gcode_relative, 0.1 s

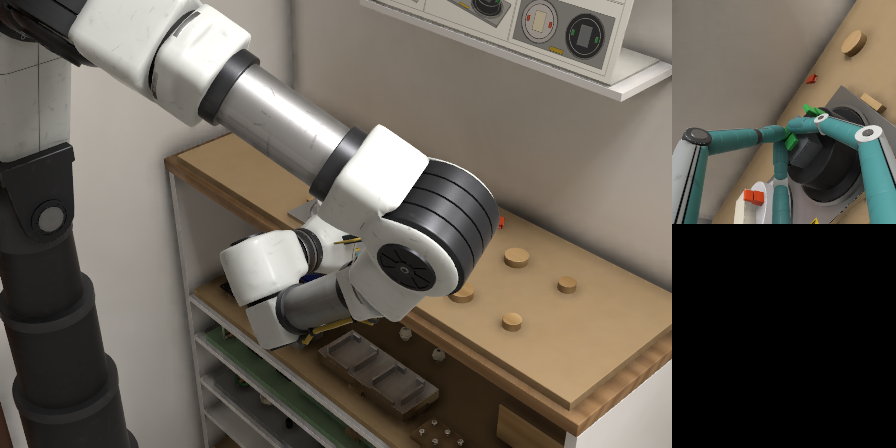R 462 -204 944, 97 9 -23, -23 -2 -97, 6, tips 0 -5 197, 12 4 199, -10 2 198. Base. Camera -375 -1000 1688, 56 63 -55, 74 -67 -2

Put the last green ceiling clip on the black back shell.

G91 G1 X0.6 Y-0.3 Z14.8 A1.2 B0.0 C-0.5 S0.0
